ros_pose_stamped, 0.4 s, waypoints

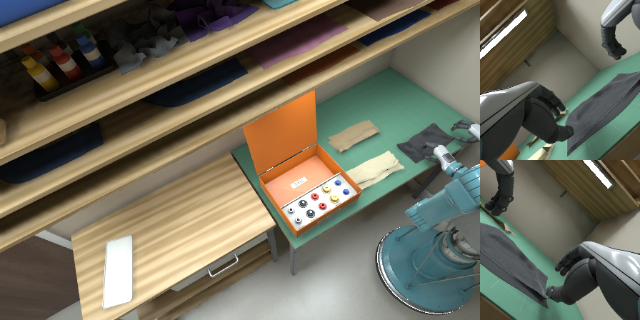R 425 -176 54, 64 16 -75, 73 18 66, 34, tips 15 22 124, 21 71 125, 4 72 125. L 377 4 54, 65 9 -76, -75 -11 -65, 33, tips 15 -23 124, 21 -71 125, 4 -71 125. Base. Camera -129 823 1178, 56 0 -83, -24 -96 -16
right_pose: {position: {x: 0.4253, y: -0.1763, z: 0.0538}, orientation: {x: 0.577, y: 0.738, z: 0.277, w: 0.215}}
right_gripper: {position: 0.0339}
right_thumb: {thumb_x: 0.0152, thumb_y: 0.0224, thumb_z: 0.1240}
right_index: {index_x: 0.0208, index_y: 0.0711, index_z: 0.1250}
right_middle: {middle_x: 0.0038, middle_y: 0.0716, middle_z: 0.1249}
left_pose: {position: {x: 0.3773, y: 0.0040, z: 0.0545}, orientation: {x: -0.709, y: 0.613, z: -0.230, w: 0.263}}
left_gripper: {position: 0.0328}
left_thumb: {thumb_x: 0.0152, thumb_y: -0.0231, thumb_z: 0.1244}
left_index: {index_x: 0.0214, index_y: -0.0708, index_z: 0.1254}
left_middle: {middle_x: 0.0039, middle_y: -0.0711, middle_z: 0.1250}
base: {forward: 0.0000, left: 0.0000, turn_left: 0.000}

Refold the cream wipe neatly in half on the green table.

right_pose: {position: {x: 0.4321, y: -0.1754, z: 0.0853}, orientation: {x: 0.608, y: 0.777, z: 0.126, w: 0.102}}
right_gripper: {position: 0.0518}
right_thumb: {thumb_x: 0.0153, thumb_y: 0.0136, thumb_z: 0.1239}
right_index: {index_x: 0.0208, index_y: 0.0807, index_z: 0.1250}
right_middle: {middle_x: 0.0038, middle_y: 0.0804, middle_z: 0.1249}
left_pose: {position: {x: 0.3836, y: 0.0058, z: 0.0847}, orientation: {x: -0.759, y: 0.630, z: -0.105, w: 0.122}}
left_gripper: {position: 0.0520}
left_thumb: {thumb_x: 0.0153, thumb_y: -0.0128, thumb_z: 0.1243}
left_index: {index_x: 0.0214, index_y: -0.0802, index_z: 0.1254}
left_middle: {middle_x: 0.0040, middle_y: -0.0802, middle_z: 0.1250}
base: {forward: 0.0002, left: 0.0002, turn_left: 0.000}
